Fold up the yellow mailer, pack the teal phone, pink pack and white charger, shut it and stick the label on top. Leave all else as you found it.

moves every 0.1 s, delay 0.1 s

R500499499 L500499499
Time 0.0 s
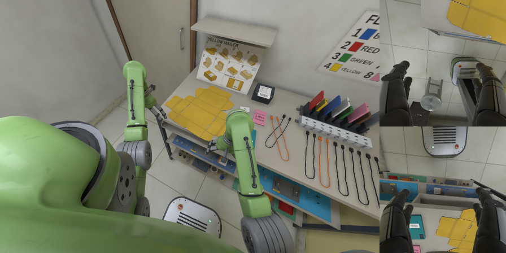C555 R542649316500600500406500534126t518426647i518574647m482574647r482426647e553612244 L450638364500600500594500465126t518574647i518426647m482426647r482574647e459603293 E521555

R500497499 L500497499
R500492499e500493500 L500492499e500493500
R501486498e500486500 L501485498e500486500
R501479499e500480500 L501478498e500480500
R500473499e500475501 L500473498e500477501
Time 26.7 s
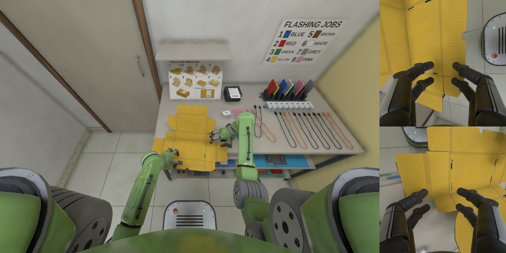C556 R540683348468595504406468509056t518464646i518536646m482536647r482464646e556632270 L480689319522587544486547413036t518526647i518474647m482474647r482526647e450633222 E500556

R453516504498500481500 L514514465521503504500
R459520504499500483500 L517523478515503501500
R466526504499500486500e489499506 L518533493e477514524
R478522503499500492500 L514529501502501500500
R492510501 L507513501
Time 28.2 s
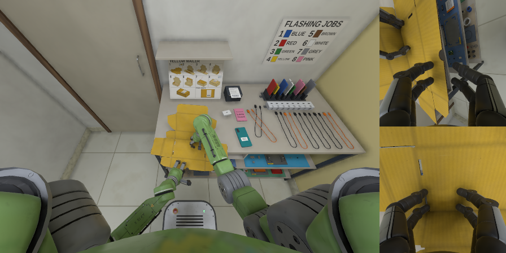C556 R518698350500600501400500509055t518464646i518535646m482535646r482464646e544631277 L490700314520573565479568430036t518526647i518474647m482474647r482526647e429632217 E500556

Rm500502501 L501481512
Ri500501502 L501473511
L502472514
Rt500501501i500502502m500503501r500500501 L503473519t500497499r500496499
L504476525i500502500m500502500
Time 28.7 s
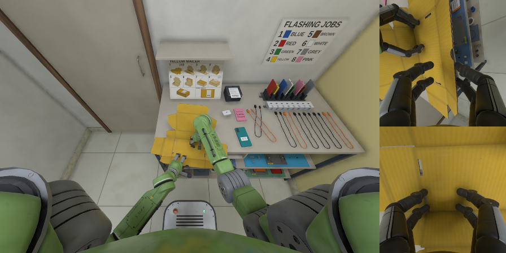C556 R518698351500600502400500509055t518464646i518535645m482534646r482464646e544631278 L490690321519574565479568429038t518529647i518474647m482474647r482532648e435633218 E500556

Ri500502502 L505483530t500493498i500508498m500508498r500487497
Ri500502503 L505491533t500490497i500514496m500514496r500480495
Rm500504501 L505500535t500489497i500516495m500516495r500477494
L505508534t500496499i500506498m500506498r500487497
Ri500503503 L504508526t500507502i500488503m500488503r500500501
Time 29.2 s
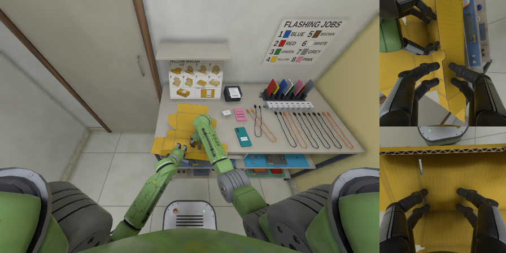C556 R518698351500600502400500510055t519464647i518535646m482535647r482464647e544631279 L491685335519574565479568429012t518517644i518488643m482488643r482522645e444636226 E500556

Lt500509503i500485504r500508503
Lr500509503
L500502502r500509503
Rt500500501 Lt500499500i500500501m500499500r500507502
L499500494500501500500t500495500i500504500m500504500r500504501
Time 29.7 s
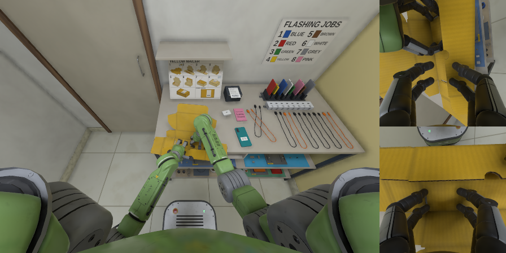C556 R518698351499600501400499510055t519464647i518535646m482537647r482464647e544631279 L492686340519573565479568430034t518525647i518475646m482474646r482521645e447638230 E500556

Ri500504502 L497496482i500505500r500503501
L495498476495501498500t500495500i500505500
L494502480488501495500t500495500i500505500m500504501
L495506488482500492500t500495500i500505500m500504501
L496507495478500491500t500495500i500505500m500504500
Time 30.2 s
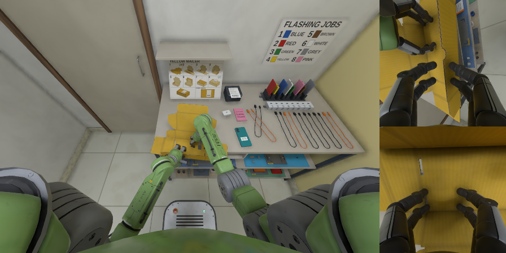C556 R518698352500600501400500510055t519464647i518535647m482537647r482464647e544631279 L490685330524579557481561423021t518518647i518481647m482479647r482524646e445635224 E500556

Rm500501500 L497507499476501490500t500495500i500505500m500506500
L497506501475501490500t500501500i500505500m500506500
Rt499500500i500505502 L496506502475500491500i500505500m500505500
L496506503475500491500i500505500m500506500
L497505505477500494500i500505500m500506500
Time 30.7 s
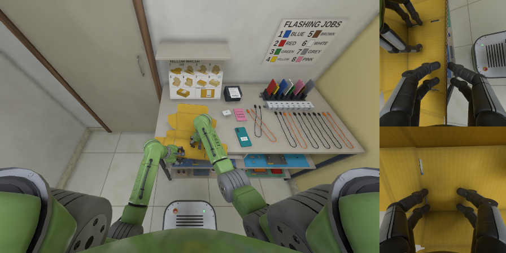C556 R518698351500600501400500510055t519464647i518535646m482537647r482464647e544631279 L488689327540589521490527404012t518516647i518488647m482487647r482524646e454635237 E500556

Rt499499500 L499503509480500497500i500505500m500506500
Rm500500501 L500501508486500500500i500505500m500506500
Rm500499500 L500500505t500492497i500510495m500510495r500490497
Rr500499501 Lt500479491i500526484m500526484r500472489
Ri500506502 L501500502499500500500t500469483i500536471m500536471r500458477
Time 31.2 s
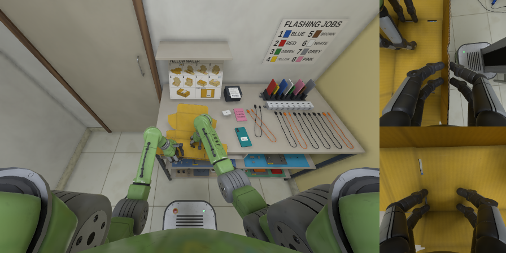C556 R518698351499600501400499510055t518464646i518535646m482537647r482464646e544631278 L488690329544590499490504401001t518515646i518498644m482496645r482520645e455634253 E500556

Lt500469481i500533473m500537469r500464478
Rt500499500 Lm500536470r500469480
Lm500536471
Rt500500501i500505502r500500501
R502505496t500506500i500495501m500494500r500506500 Li500532475
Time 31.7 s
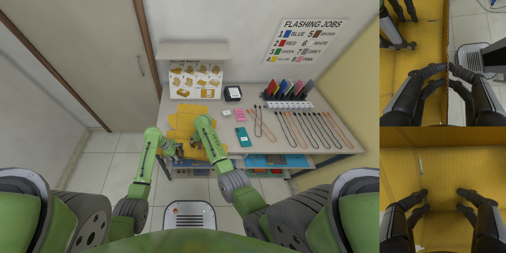C556 R518698351499600501400499509055t518464646i518535646m482537647r482464646e544631278 L488690329544590499490503401000t518513645i518501642m482498644r482511642e456634254 E500556

R502489497499501499500t500512500i500489501m500488500r500512500
R511479500500501505500t500512500i500488500m500488500r500512500
R524476502503501515500t500512500i500487500m500488500r500512500
R537486500504502523500t500508500i500491499m500491500r500508500 L502499497500498500500
R543495500504502527500t500514495i500478492m500479493r500521493 L505499498500495500500
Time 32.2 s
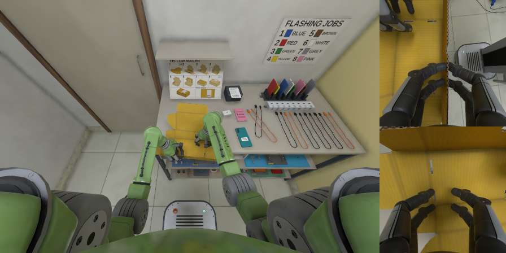C556 R525691350485599502402485511028t518479647i518523647m482523647r482478647e548630273 L488690328544590498490503401000t518513645i518501642m482499643r482511642e456633252 E500556

R544500502505502528500t500502500i500497500m500498500r500502500 L507500500500493500500
R544503503505502528500t500501500i500499500m500498500r500502500 L507501501500492500500
R542504506505502528500t500510496i500487495m500486494r500514494 L504501502500493500500
R541504510505504528500t500500501i500501501m500501501r500499501
R533504521504508522500t500506498i500491497m500491497r500509497 L500501499
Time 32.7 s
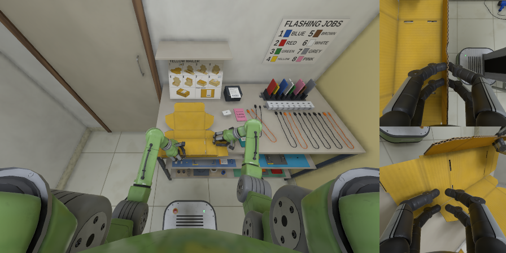C556 R546691354437577511424437512001t518490643i518508643m482508643r482493643e560632273 L490690329544590504502503400000t518513645i518501642m482499643r482511642e455634251 E500556

R521505534503512513500t500493503i500509504m500508504r500491504
R509506543502515505500 Li500532475m500535472r500468479
R501506546501516501500
R498505535501513499500r500497501
R498502516
